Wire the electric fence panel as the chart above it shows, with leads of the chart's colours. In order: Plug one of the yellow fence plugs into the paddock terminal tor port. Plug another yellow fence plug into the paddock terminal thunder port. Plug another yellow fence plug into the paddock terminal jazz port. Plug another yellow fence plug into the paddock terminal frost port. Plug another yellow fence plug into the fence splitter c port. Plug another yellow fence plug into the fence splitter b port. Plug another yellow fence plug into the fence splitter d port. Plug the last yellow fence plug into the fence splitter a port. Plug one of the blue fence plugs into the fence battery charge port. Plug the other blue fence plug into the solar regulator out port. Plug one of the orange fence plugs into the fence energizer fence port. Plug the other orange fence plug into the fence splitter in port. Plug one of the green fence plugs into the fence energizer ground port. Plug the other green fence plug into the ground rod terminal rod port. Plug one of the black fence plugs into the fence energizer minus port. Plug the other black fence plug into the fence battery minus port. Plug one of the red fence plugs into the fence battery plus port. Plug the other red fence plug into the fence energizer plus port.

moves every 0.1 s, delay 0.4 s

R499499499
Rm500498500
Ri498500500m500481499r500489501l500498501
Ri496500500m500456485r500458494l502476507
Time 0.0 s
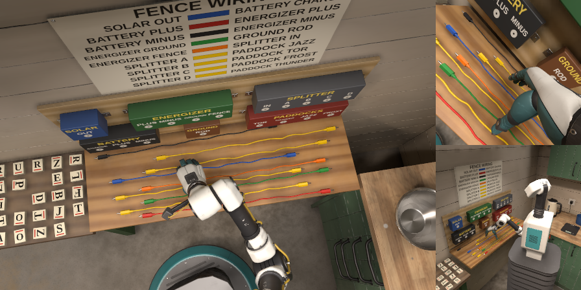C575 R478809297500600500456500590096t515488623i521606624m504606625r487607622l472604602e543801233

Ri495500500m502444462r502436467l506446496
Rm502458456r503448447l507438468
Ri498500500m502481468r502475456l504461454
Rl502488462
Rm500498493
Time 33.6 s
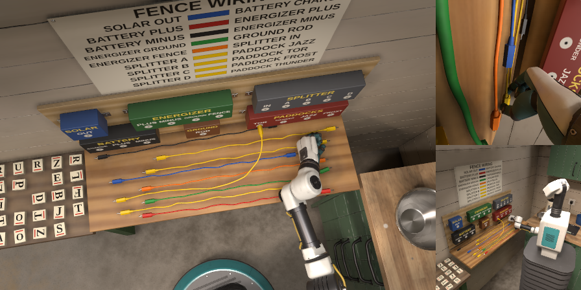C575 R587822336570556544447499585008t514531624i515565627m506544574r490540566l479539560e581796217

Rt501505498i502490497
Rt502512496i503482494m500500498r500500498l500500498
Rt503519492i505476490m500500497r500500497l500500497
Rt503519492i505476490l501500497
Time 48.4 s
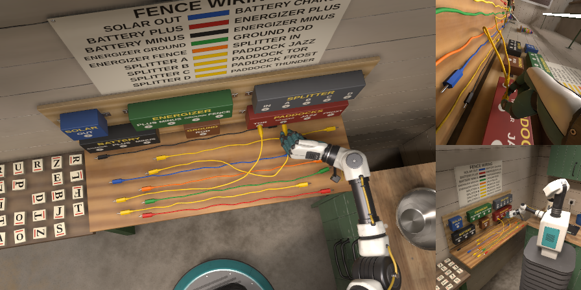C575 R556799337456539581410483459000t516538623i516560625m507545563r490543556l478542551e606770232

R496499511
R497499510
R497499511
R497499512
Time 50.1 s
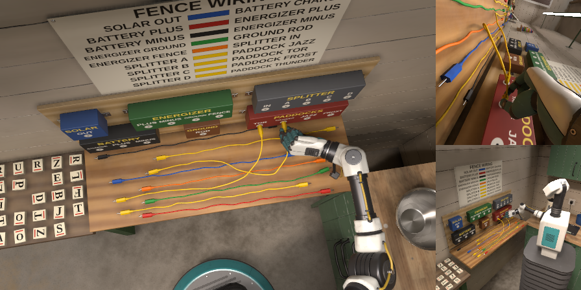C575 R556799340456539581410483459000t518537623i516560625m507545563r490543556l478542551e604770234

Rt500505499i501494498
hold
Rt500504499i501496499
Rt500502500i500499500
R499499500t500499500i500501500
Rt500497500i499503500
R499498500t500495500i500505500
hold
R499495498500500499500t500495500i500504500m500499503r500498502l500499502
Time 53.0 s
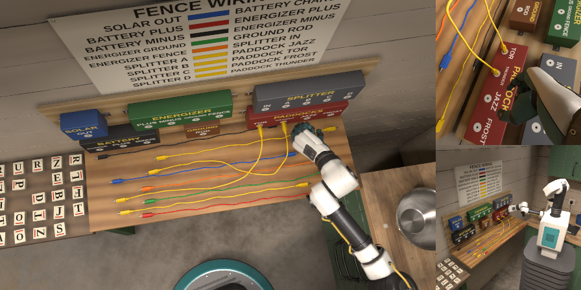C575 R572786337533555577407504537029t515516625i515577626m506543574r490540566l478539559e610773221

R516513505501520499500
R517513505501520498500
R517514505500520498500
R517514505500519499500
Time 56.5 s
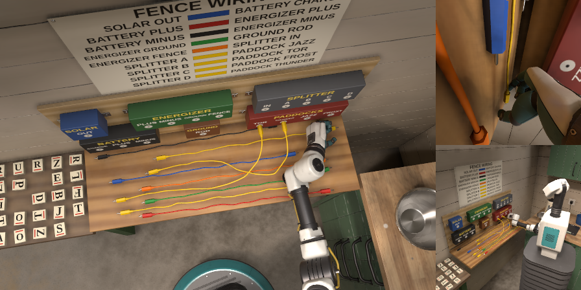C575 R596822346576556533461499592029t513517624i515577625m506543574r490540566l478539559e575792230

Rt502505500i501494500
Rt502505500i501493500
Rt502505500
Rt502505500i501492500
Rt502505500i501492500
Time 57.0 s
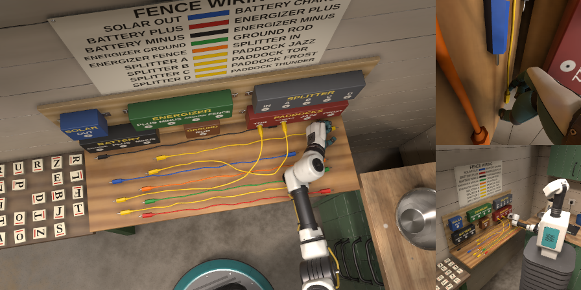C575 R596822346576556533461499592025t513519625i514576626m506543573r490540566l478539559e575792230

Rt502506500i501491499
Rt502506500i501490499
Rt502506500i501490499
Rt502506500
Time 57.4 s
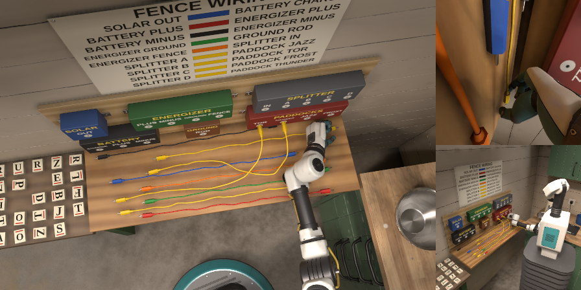C575 R596822347576556533460499592019t513523625i514572626m506543573r490540566l478539559e575792230

Rt501506499i501491499
Rt501506499i501491499
Rt501506500i501491499
Ri501490499
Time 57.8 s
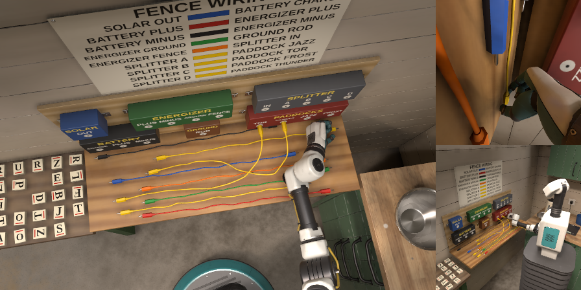C575 R596822347576556533460499592011t513529625i515566626m506543573r490540566l478539559e575792230

Rt501499500i501492499
Rt501506497i502487496r500500499
Rt502514495i503481493m500500497r500500497l501500498
Rt503520492i505476490
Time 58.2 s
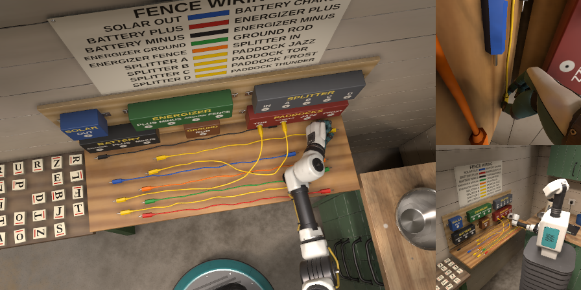C575 R596822347576556534460499592003t514535625i515563627m506543574r490540566l478539559e575792230

Ri504478491m500500497r500500497l501500497
Rt502519493i502478491m500500497r500500497
Ri497478491m501500497l501500498
Rt507518494i502478491m501500497r500500497l500500498
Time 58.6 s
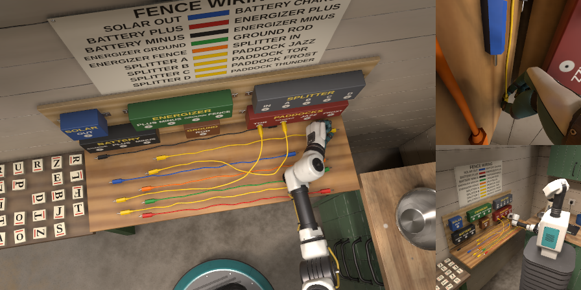C575 R596822347576556534460499592002t514535624i515560626m506543572r490540564l479539558e575792230

Rm500500497l500500498
hold
R501500498t506519493i504478491m500500497r500501497l500501498
R501498498
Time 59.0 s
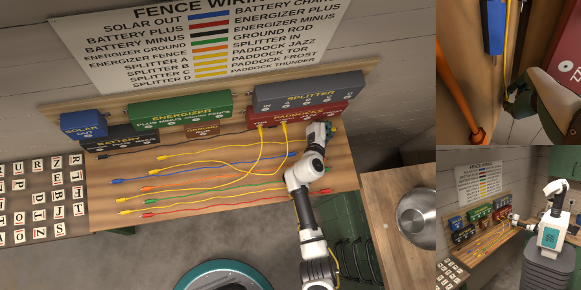C575 R596822347576556534460499592000t510536623i516558626m506543568r490540561l479540556e575792230

R501495498
R500494498t504519493m500501498r500501499l500501498
R500494498t504516495i502481493
Rt503510497i501488495r499501499
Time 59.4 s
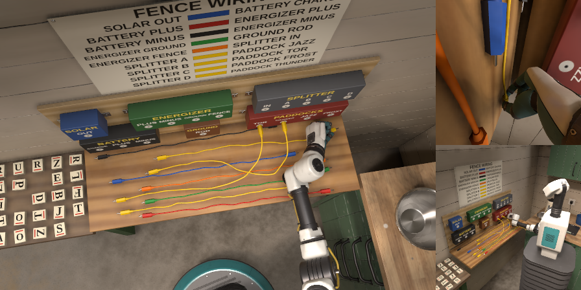C575 R596822346576556533460499592001t511535624i516558626m506543565r490540558l479540553e575792230

R499497499t504508498i501490496m500501499r499501499
Rt503509497i502489496
Ri501490497r500502499
hold
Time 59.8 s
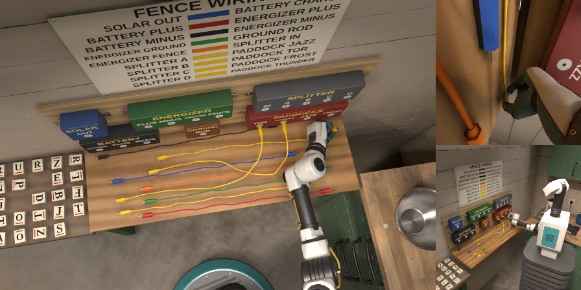C575 R597821346576556533461500592001t510535624i516558626m507544563r490541557l478541551e576792230

hold
hold
R499500498
R499502498
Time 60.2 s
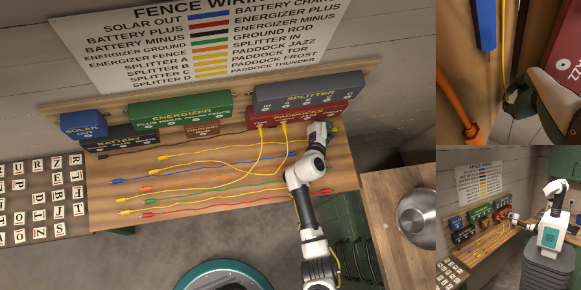C575 R596820346576556533461500592003t510534624i516558626m507545562r490543556l478541551e575792230

R500502499
hold
R499498499
hold
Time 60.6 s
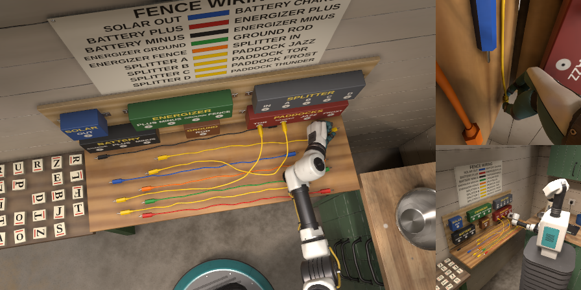C575 R596821346576556533461500592003t510534624i516558626m507545562r490543556l478541551e575792230

hold
hold
Rt501505499i501495498
Rt501500500i500499500
Rt500498500i500502500
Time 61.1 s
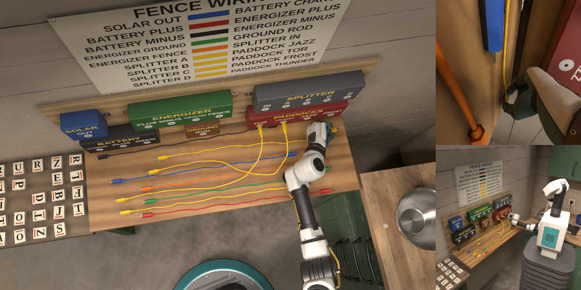C575 R596822346576556533461500592003t510534624i516558626m507545562r490543556l478541551e575792230

Rt500496500i499504500
Rt501490500i499512499m500500502r500499502l500499501
Rt503483500i499519499m500497504r500496504l501498505
Rt504487501i500515500m500499505r500499505l500499504
Rt504493500m500498508r500499503l500499503
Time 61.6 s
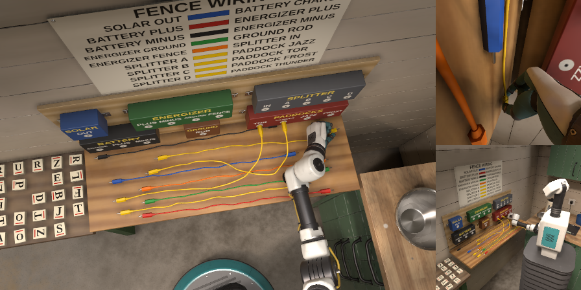C575 R596822346576556533461500592006t510532624i516560626m507545562r490543556l478541551e575792230

Rm500500506r500501504l500499504
Rm499500506l501499504
Rr500501503l501500504
Rr500500502
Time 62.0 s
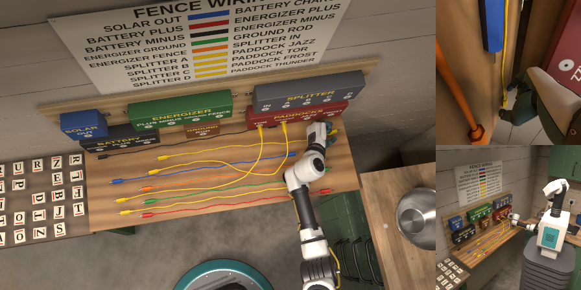C575 R596822346576556533461500592029t513517624i515577625m507543568r490541560l478540555e575792230

R500494498
R500486496r500499501
R500480495r500499501
R500477494
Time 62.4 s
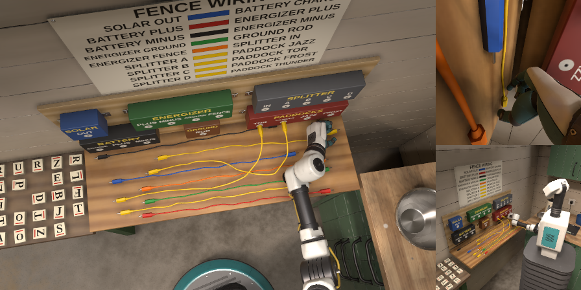C575 R596822346576556533461500592028t515517624i515577626m506543574r490542564l479539559e575792230

R500482495r500499501
hold
hold
R499498499
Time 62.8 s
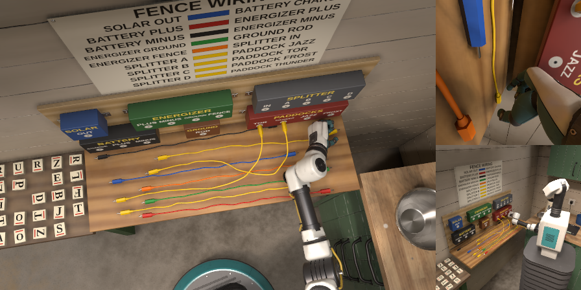C575 R597815345576556533461500592029t515517624i515577626m506543574r490541565l479539560e578792229

hold
hold
hold
R501498498500502500500t501512501i500488500
R503498497500504500500
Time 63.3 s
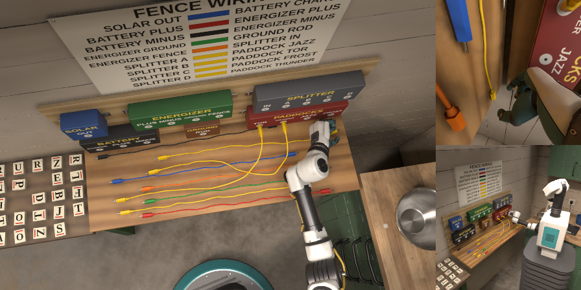C575 R597813344576556533461500592029t515517624i515577626m506543574r490540566l479539560e579792228

R502498497t500511500i500487500
Rt500504499i500494499
Rt500510497i501489497m500500498r500501498l500500498
Rt500502499i500495499m501500500r500501500l500500499
Rt500508498i501490498m500500498r500500498l500500498
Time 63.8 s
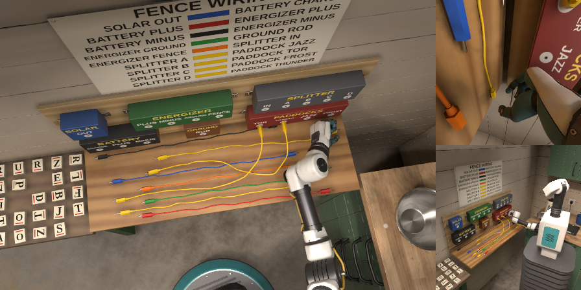C575 R598813344577556530464500593012t515528625i515566626m506543574r490540566l479539560e578792229

Rt501512496i502487495m500500497r500500497l500500497
Rt500499501i500502501m500500501r500500501l500500501
R499501502t499493503i498510503
R498505504t499492503m500500502r500500502l500500502
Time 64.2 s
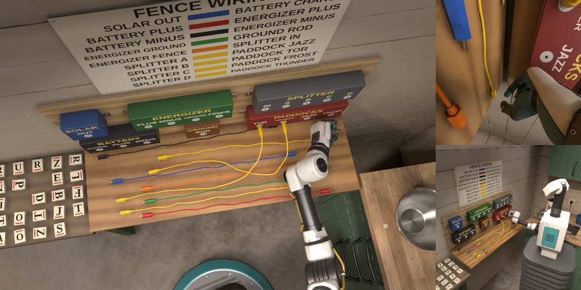C575 R598813343577556530464500593002t515533623i516557624m506543573r490541565l479539558e578792229

R498508504t500496501i499506501m500500501r500500501l501500501
R499509502
R499509500
R500509499
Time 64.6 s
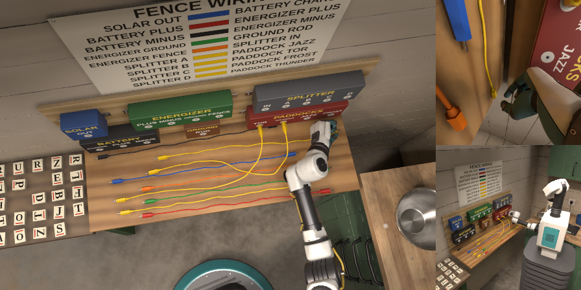C575 R598815344577556530464500593005t515532624i515561625m506543574r490540566l478539559e577791230

R501505495
R502501491
R503499489
R503499490
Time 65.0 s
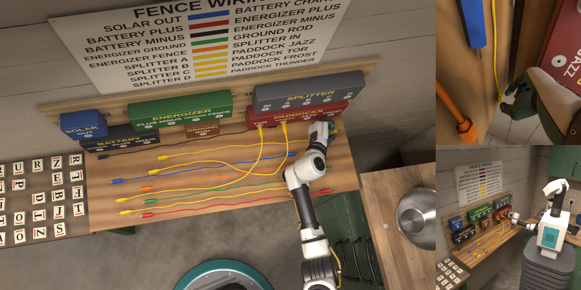C575 R597819345577556530464500593007t515531624i515562625m506543574r490540566l479539559e576792230

R501499494
R499501499
R498504501
R498507501
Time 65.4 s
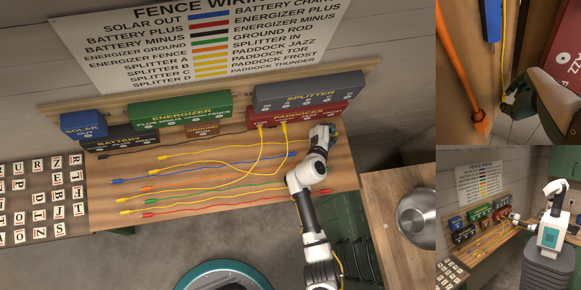C575 R599820342577556530464500593007t515531624i515563625m506543574r490540566l479539559e578793227

R499505499
hold
hold
Rt501505500i500496500
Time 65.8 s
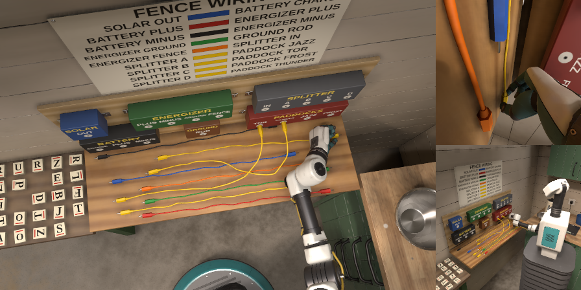C575 R599822342577556530464500593007t514531624i515562625m506543574r490540566l479539559e578793227

hold
Rt501505500i501495500
Rt501501499i501497499
Rt502508497i502491497m500500499r500500499l500500499
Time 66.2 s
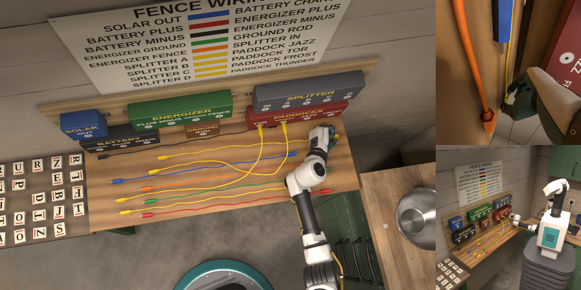C575 R599822342577556530464499593006t514532624i515562625m506543574r490540566l479539559e578793227

Rt502516495i503484494m500500497r500500497l500500497
Rt503520493i504479492
Rt502518494m500500497r500500497
Rm500500497r500500497l501501498
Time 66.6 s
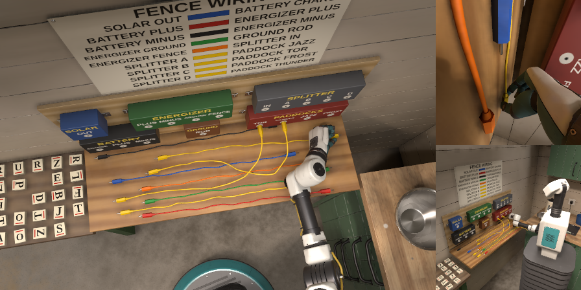C575 R598822342577556531464499593003t515535624i515561626m506543574r490540566l479539559e578793227

R500503498m500500497l501501498
Rm500500497r500500497l501501498
Rm500500497r500500497l500500498
R500501498
